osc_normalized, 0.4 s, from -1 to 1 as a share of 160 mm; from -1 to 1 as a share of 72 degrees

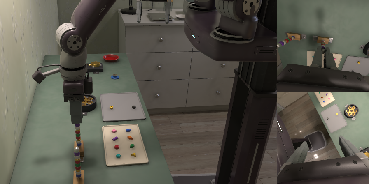R 280 -45 290, 6 43 -90, 98 -21 -4, 94. L 526 365 122, -1 0 -100, 4 -100 0, 12. Base. Camera 423 1107 582, -8 -89 -46, -100 7 3

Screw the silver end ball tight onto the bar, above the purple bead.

[0.000, 0.000, 0.000, 0.000, 0.000, 0.000, -1.00, -0.002, -0.002, -0.052, 0.000, 0.000, 0.000, 0.99, 0.000, 0.000, 0.000]
